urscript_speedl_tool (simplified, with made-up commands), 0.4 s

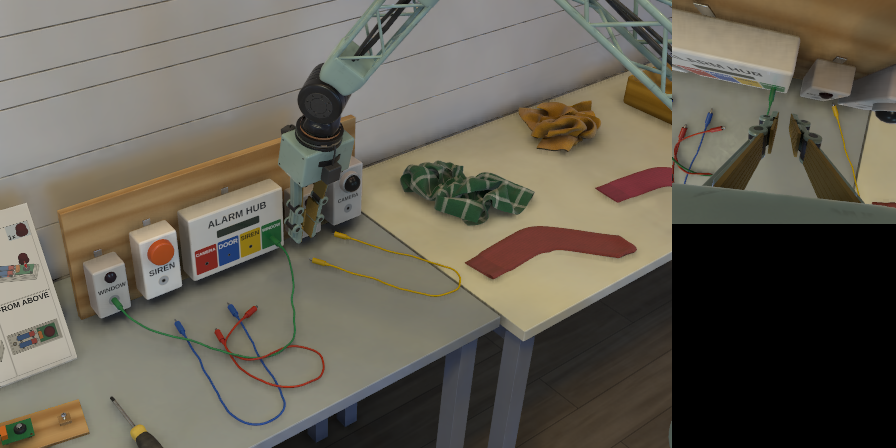R -58 1016 1487, -14 98 16, 77 0 64, 23. Camera 1127, 1 56 83, 100 -1 0

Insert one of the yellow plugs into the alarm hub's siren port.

speedl(in_tool([-0.013, 0.228, 0.008, 0.08, 0.02, -0.38]), a=5)
rq_move(222)
